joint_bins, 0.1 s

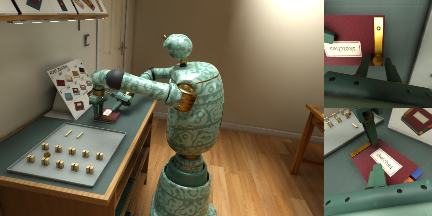R joints 83 50 -90 128 -155 43 30, 491 -45 38, 47 68 -56, 82 -57 0, 0. L joints 118 14 -114 82 -97 86 -159, 554 54 42, 0 0 -100, 29 96 -1, 37. Torso joints 224. Base. Camera 162 1331 632, 3 -93 -37, -99 -7 11

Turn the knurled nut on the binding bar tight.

128 128 128 128 128 128 128 1 127 128 129 127 127 129 164 85 128 128 128 128
